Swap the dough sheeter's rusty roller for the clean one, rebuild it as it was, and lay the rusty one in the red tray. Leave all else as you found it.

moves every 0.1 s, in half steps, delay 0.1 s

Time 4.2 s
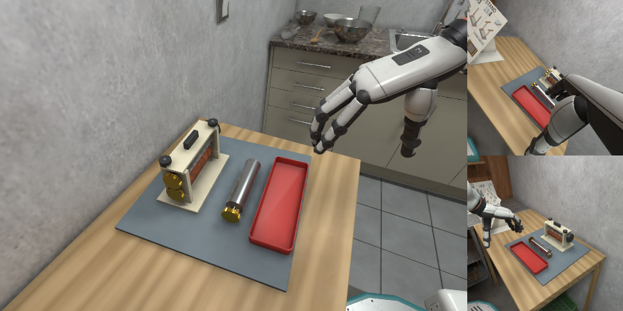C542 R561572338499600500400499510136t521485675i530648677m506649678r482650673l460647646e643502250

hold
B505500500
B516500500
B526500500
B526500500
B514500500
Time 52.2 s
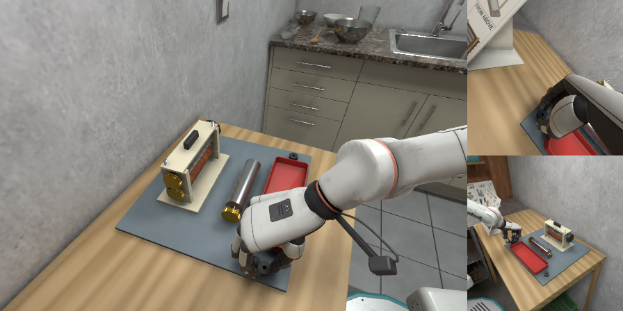C542 R515623304500600499400500500019t521545677i534586678m509584678r486561579l469559572e622500270

Rt500503499i500498499m500499499
R500496500t500499500i500501500m500501500
R501492501t500499500
R501480501t500498500i500502500m500502500
R500462500t500498500i500502500m500503500
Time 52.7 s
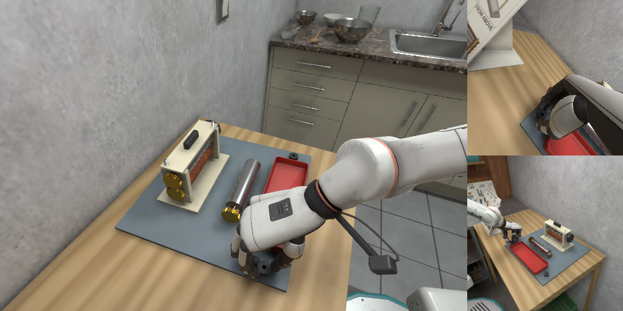C542 R515622304501600499400501500021t521544677i534587678m509585678r486561579l469559572e622500270

R496434504t500496500i500505500m500505500r500500501l500500501
R492414512500502500500t500492500i499510500m500511500r500499502l500499502
R480406533500504500500t500491500i499510500m500511500r500497509l501497507
R465412555500508500500t500495500r500498506l502496507
R451432577499512499500r500496506l501498507
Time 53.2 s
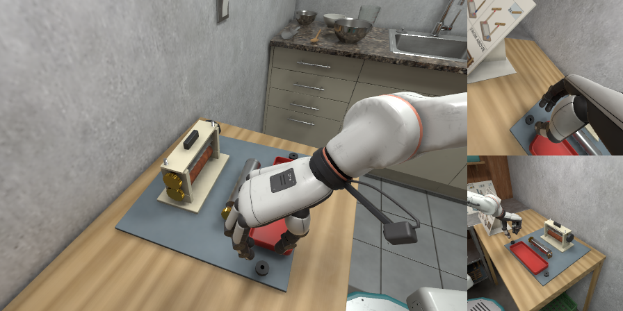C542 R513604307500600499400500502041t521535677i534597678m509597678r486559583l469558575e629500266

R444452587499512499500r500498505l501500505
R440464594501514499500l500501504
R440468594503514500500r500500503l500500503
R439468593503514503500r500501502
R439468596503514503500r500501502
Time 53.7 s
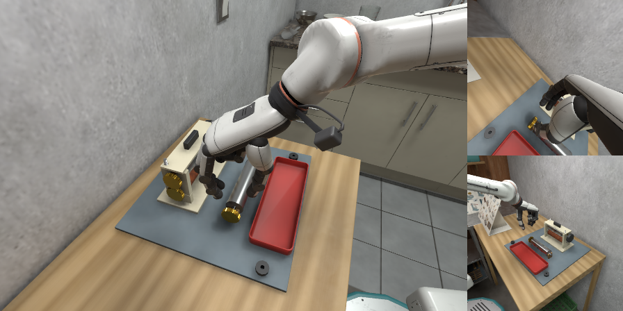C542 R498590331501600498401502514045t521533677i533600678m509600678r486556592l469556584e613501276

R440468594503514503500
R442470593503514503500
R441470590503514503500
R443470589503514503500
R454478574503512503500
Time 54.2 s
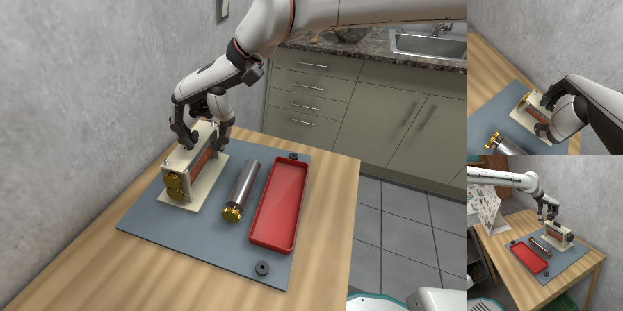C542 R480581360501600499404501528045t521534677i533600678m509600678r486557594l469556585e592510294

R464488557503510503500
R479504532
R491518513
R499516501
hold
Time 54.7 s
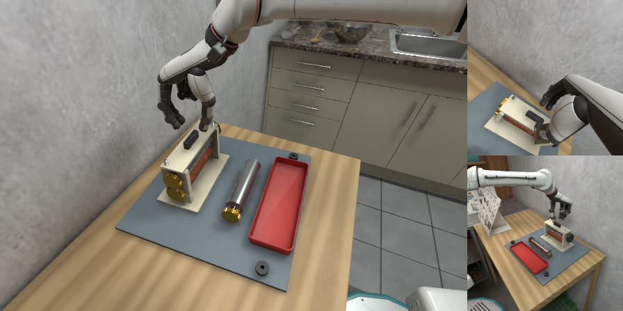C542 R473581371501600499406501534045t521534677i533600678m509600678r486557594l469556585e585515300

hold
hold
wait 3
R504496498
hold
hold
